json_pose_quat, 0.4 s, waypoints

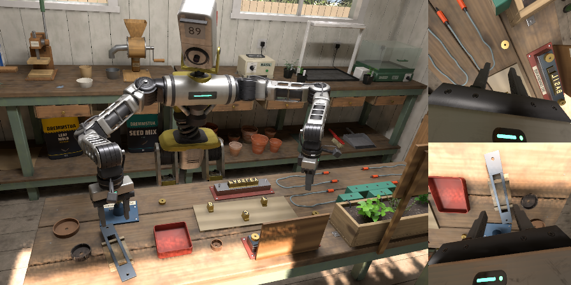R 533 -361 957, 6 2 -100, 26 -97 0, 56. L 471 333 946, 11 13 -99, 74 -67 0, 40. Base. Camera 1263 -335 1616, -83 29 -48, 28 96 9
{"right": {"position": [0.533, -0.361, 0.957], "rotation": [0.006, -0.991, -0.131, -0.029], "gripper": 0.056}, "left": {"position": [0.471, 0.333, 0.946], "rotation": [0.035, -0.911, -0.405, -0.077], "gripper": 0.040}, "base": [0.000, 0.000, 0.000]}

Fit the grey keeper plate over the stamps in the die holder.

{"right": {"position": [0.542, -0.361, 0.913], "rotation": [0.000, -0.991, -0.133, -0.002]}, "left": {"position": [0.509, 0.353, 0.916], "rotation": [0.012, -0.755, -0.655, -0.013]}}
